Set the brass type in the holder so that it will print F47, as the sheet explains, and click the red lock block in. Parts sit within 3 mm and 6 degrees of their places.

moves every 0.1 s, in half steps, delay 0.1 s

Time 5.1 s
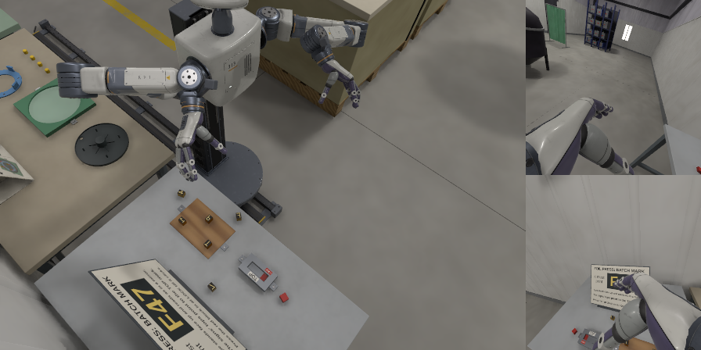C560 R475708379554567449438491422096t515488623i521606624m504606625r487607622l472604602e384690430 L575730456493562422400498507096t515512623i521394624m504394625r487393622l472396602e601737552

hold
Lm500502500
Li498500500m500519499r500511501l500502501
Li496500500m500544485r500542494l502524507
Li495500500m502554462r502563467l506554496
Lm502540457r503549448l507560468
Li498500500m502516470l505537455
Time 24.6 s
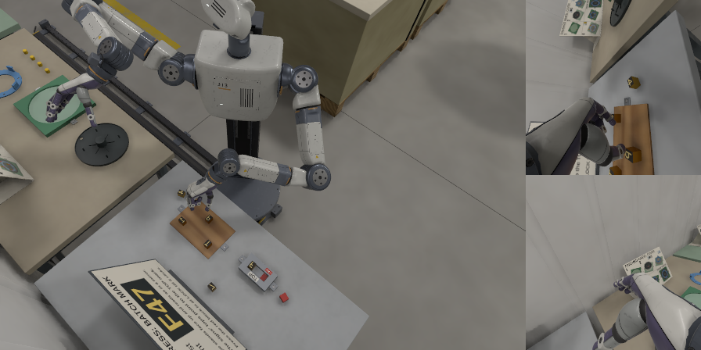C560 R378708410490567426401491505096t515488623i521606624m504606625r487607622l472604602e366690515 L457800391498586449600500496022t515479625i515427626m507457574r490459566l478461560e560784414

L431502572502538500500
L437504564502534500500
L451506551500526500500
L471506531500516502500
L486504515
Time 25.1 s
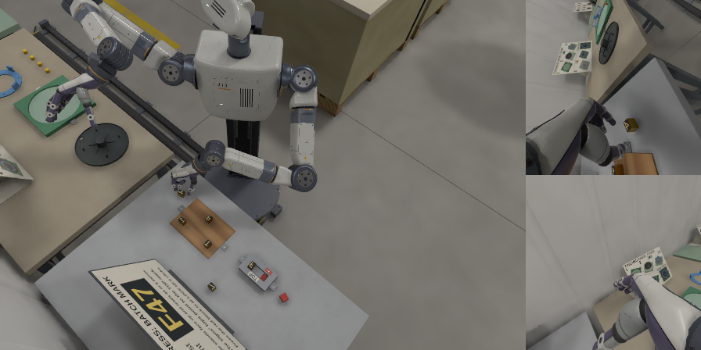C560 R378709410490567426401491505096t515488623i521606624m504606625r487607622l472604602e366690515 L441801407484586452595500468022t515479625i515427626m507457574r490459566l478461560e548784413

L498502504
L500502500500502500500
L500500500
hold
hold
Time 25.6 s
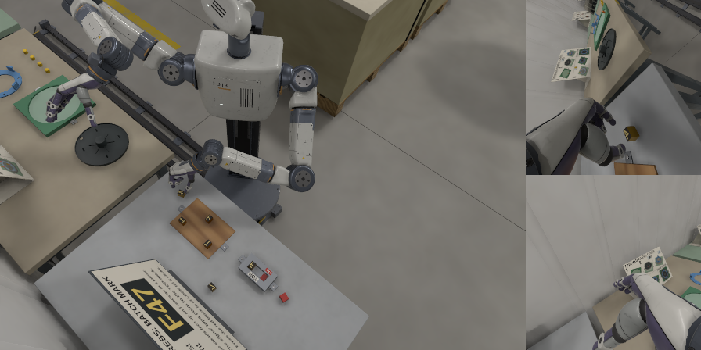C560 R378709410491567426401491505096t515488623i521606624m504606625r487607622l472604602e366690515 L439802409481586453593500464022t515479625i515427626m507457574r490459566l478461560e547784413

L500502500
L500508500
L502518498
L502526498
L502530500
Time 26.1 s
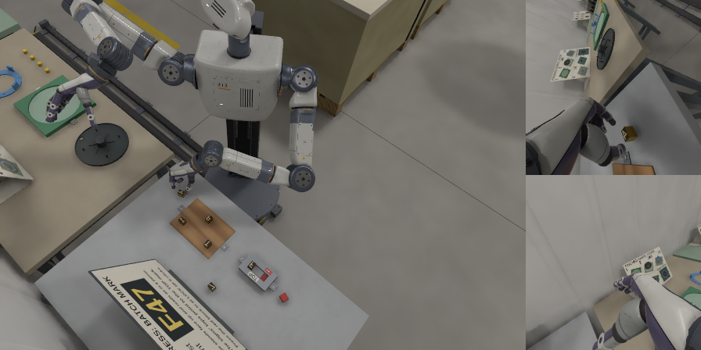C560 R378709410491567426401491505096t515488623i521606624m504606625r487607622l472604602e366691515 L439805409481586453593500464022t515479625i515427626m507457574r490459566l478461560e548785414

L502530500
L500522500
L500514500
hold
hold
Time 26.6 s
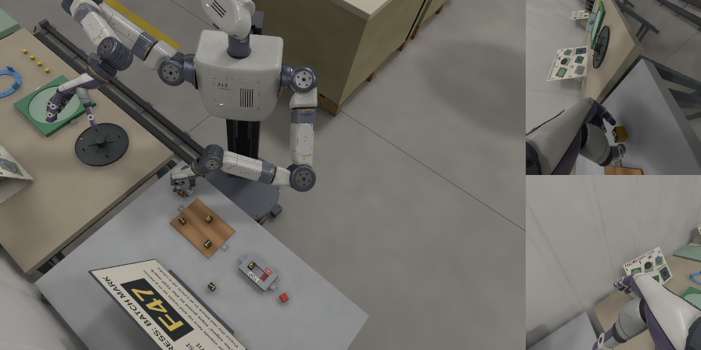C560 R378709410491567426401491505096t515488623i521606624m504606625r487607622l472604602e366691515 L439809409481586453593500464022t515479625i515427626m507457574r490459566l478461560e549787415

hold
Lt500494500i500507500
hold
Lt500494500i500507500
Lt500495500i500507500
Lt500495500i500507500
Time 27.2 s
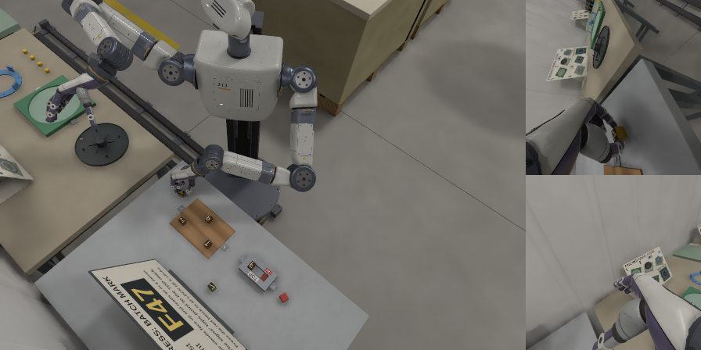C560 R378709410491567426401491505096t515488623i521606624m504606625r487607622l472604602e366691515 L439809409481586453593500464012t515473625i515435626m507457574r490459566l478461560e549787415

Lt500499499i500504499
Lt500495499i501507498
Lt501490497i502510496m500500497r500500497l501500498
L502498498500498498500t501486496i502512496
L505494494500496498500m500500497r500500497l501500497
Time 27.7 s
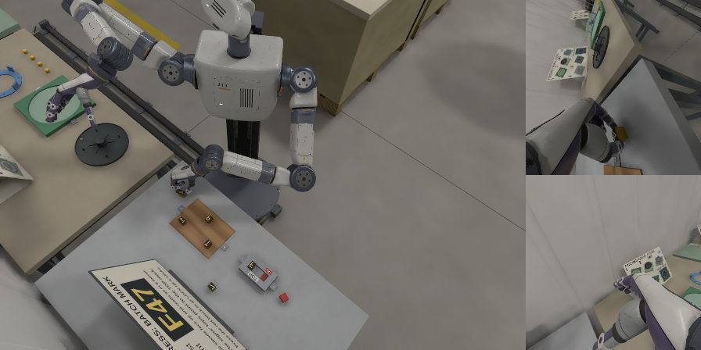C560 R378709410491567426401491505096t515488623i521606624m504606625r487607622l472604602e366691515 L439810409481586453593500464010t515472625i516438625m507456572r490459564l479461558e549787415

L511486487500494500500m500500497r500500497l501500497
L529468469500486500500t501488497m500500497
L549450451500476500500m500500497r500500497l500500498
L563440436500468500500m500500497l500500498
L569442430500464500500m500500497r500499497l500500498
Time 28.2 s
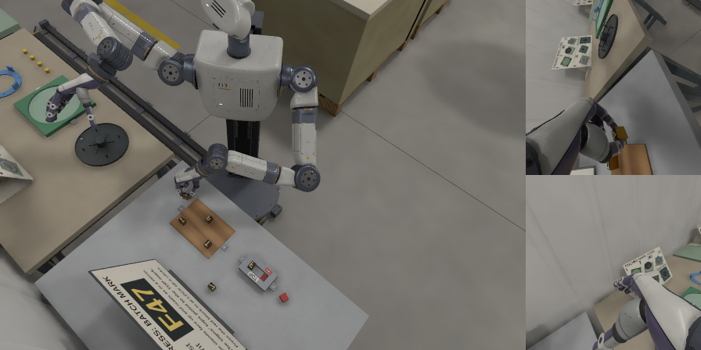C560 R378709410491567426400491505096t515488623i521606624m504606625r487607622l472604602e366691515 L446802402488586451597500476010t515472624i515438625m507456568r490460560l479461555e552785414

L572456425500462500500
L572474425500462500500m500500497r500499498l500499498
L572492425498464498500
L570498426498464498500
L572500425498462500500m500499499r499499499l500499499
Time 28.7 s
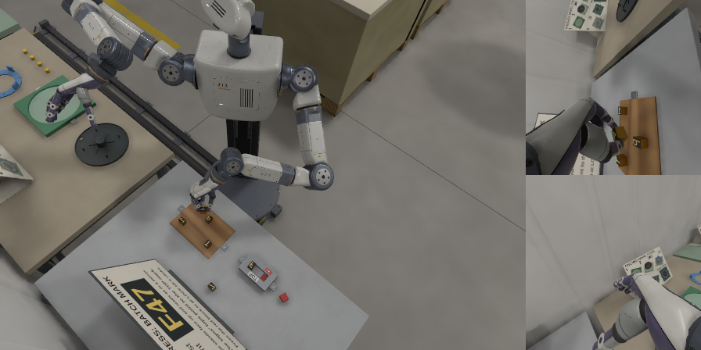C560 R378709410491567426400491505096t515488623i521606624m504606625r487607622l472604602e366691515 L466795382505586450600500510010t515472624i515438625m507456563r490459557l479460552e564780413

L572500425500462500500
L572500425500464500500
L572498425500464500500
L572498423498464500500
L572500425498464498500
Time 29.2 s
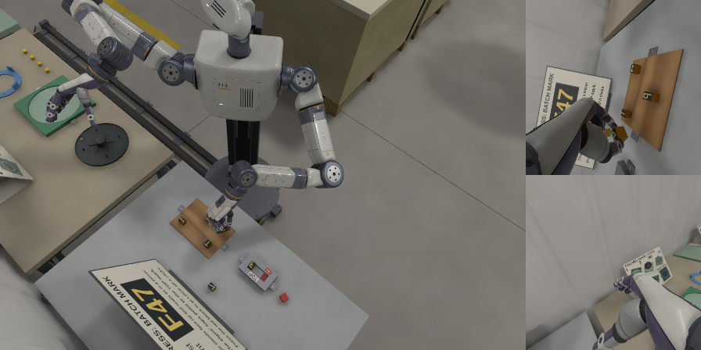C560 R378709410491567426400491505096t515488623i521606624m504606625r487607622l472604602e366691515 L485795363520586454591500541010t515472624i515438625m507455563r490458556l478459551e572779414

L572500425500464498500e518486498
L572500425500462500500e516484498
L570504424498462500500
L570512426498464500500
L563518434498468500500
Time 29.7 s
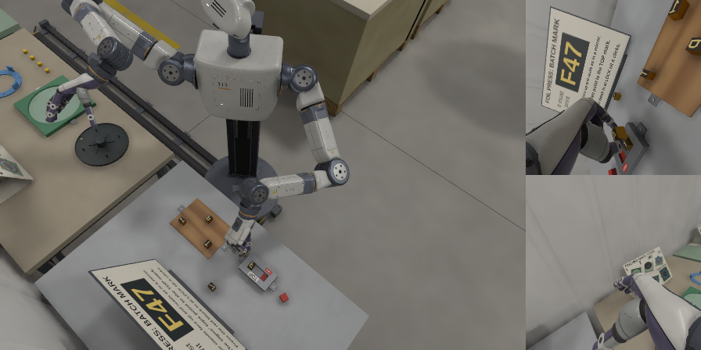C560 R378709410491567426401491505096t515488623i521606624m504606625r487607622l472604602e366690515 L501795346533586461576500565010t515472624i515438625m507455563r490458556l478459551e575776414

L551518447500474500500
L529516469500484500500
L514508485
L502504496
hold
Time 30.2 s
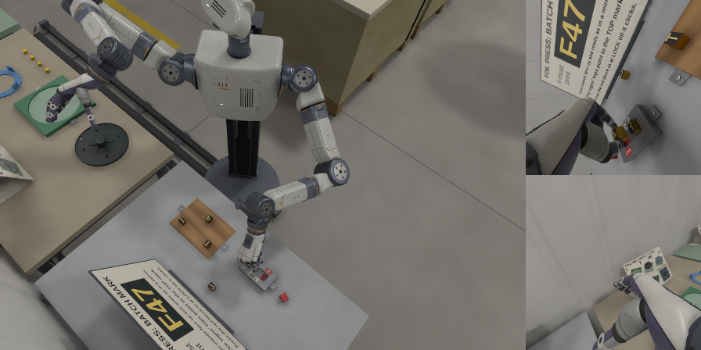C560 R378709410491567426401491505096t515488623i521606624m504606625r487607622l472604602e366690515 L511799337538586467565500576010t515472624i515438625m507455563r490458556l478459551e575777414

hold
hold
L498508500
L498516500500500502500
L498524500
L500524500
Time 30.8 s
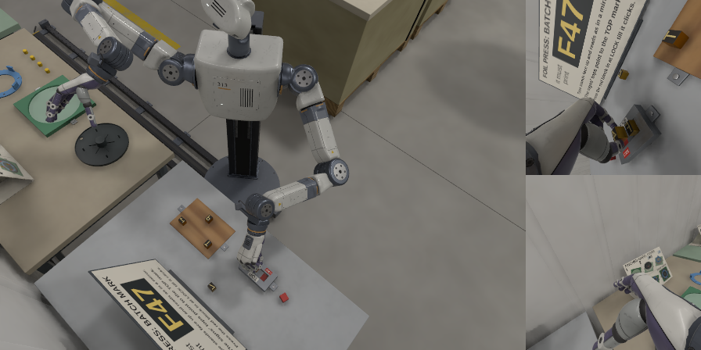C560 R378709410491567426401491505096t515488623i521606624m504606625r487607622l472604602e366690515 L510802337538587467565501576010t515472624i515438625m507455563r490458556l478459551e575778415

L498524500
L498520502
L498514502
L498508502
L496504504
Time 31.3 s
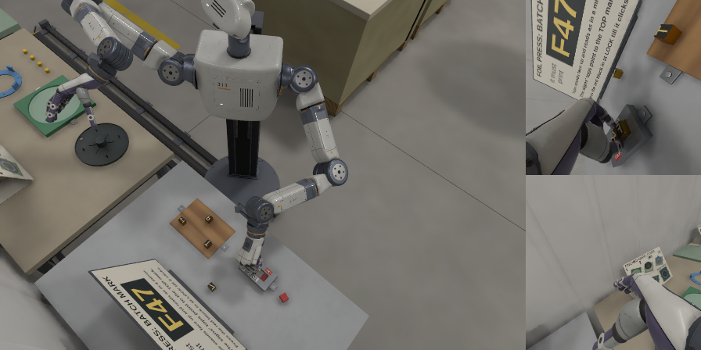C560 R378709410491567426401491505096t515488623i521606624m504606625r487607622l472604602e366690515 L510806337537587467565501576010t515472624i515438625m507455563r490458556l478459551e575780416

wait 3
Lt501494499i501506499
L498498502t501500500i501500500
L498496502t500502500i500498500
L498496502t500504500i500496500
L500492500500498500500t500508500i499491500m500500502r500501502l500501502
